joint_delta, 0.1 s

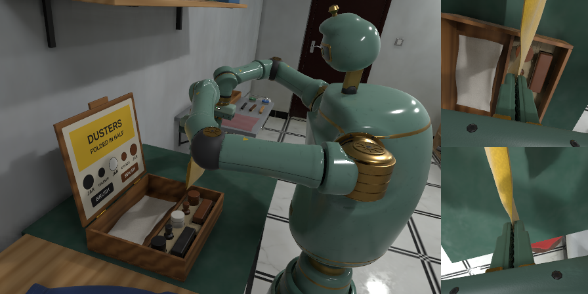R joints 114 55 -103 117 -118 102 -53, 455 -249 225, 8 -1 -100, 99 -14 8, 2. L joints 96 4 -81 84 121 -118 20, 487 -45 224, 10 -2 -100, -98 15 -10, 2. Torso joints 302. Base. Camera 296 839 688, 11 -90 -43, -98 -17 10

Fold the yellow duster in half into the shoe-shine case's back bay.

R479410515429499485526498 L487553519496475500438498 B500500500
